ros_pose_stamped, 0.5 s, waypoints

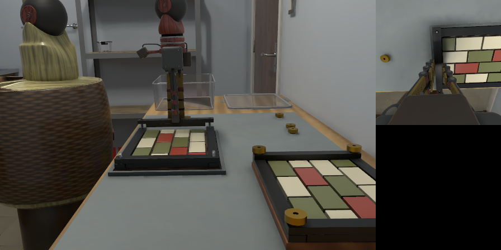R 358 -243 74, 1 -1 -100, -31 -95 0, 20. Camera 140 -1132 268, 26 93 -24, 96 -28 -3
pose: {position: {x: 0.3582, y: -0.2432, z: 0.0735}, orientation: {x: 0.988, y: -0.157, z: 0.003, w: 0.002}}
gripper: {position: 0.0200}

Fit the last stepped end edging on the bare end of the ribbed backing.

pose: {position: {x: 0.3582, y: -0.2435, z: 0.0581}, orientation: {x: 0.988, y: -0.157, z: 0.003, w: 0.002}}
gripper: {position: 0.0103}
